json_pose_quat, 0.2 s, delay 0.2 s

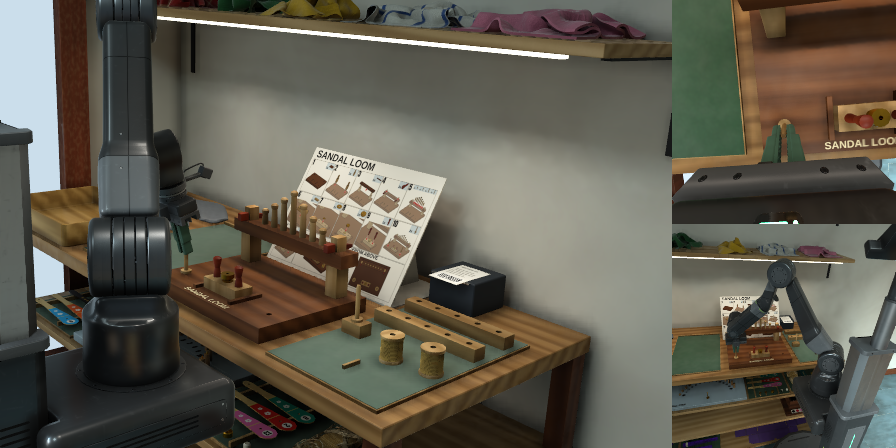R 412 399 93, 26 0 -97, 0 -100 0, 7. Base. Camera -524 -1056 626, 66 70 -26, 73 -68 5
{"arm": {"position": [0.412, 0.399, 0.093], "rotation": [0.001, -0.991, 0.002, -0.132], "gripper": 0.007}, "base": [0.000, 0.000, 0.000]}

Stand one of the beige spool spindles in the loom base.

{"arm": {"position": [0.412, 0.399, 0.087], "gripper": 0.000}}
